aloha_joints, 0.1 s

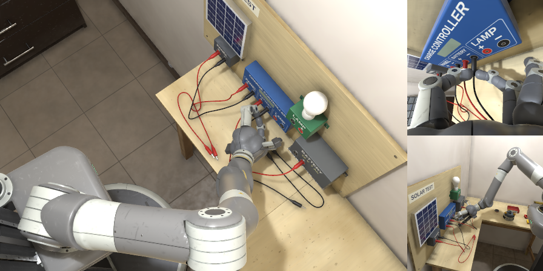R joints 45 59 30 121 106 45 -56, 650 36 124, 70 56 -44, 7 -67 -74, 3, tips 0 -16 159, 30 109 168, 0 10 161, -30 109 169. Torso joints 843. Base. Camera 272 -275 1388, 15 26 -95, 85 -52 0
[0.793, 1.032, 0.526, 2.112, 1.850, 0.791, -0.974, 0.02, 0.000, -0.016, 0.159, 0.030, 0.109, 0.168, 0.000, 0.010, 0.161, -0.030, 0.109, 0.169, 0.843, 0.000, 0.000, 0.000]

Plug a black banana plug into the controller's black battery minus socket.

[0.789, 1.033, 0.526, 2.107, 1.852, 0.788, -0.970, 0.00, 0.000, 0.006, 0.143, 0.030, 0.101, 0.173, 0.000, -0.022, 0.135, -0.030, 0.101, 0.173, 0.843, 0.000, 0.000, 0.000]
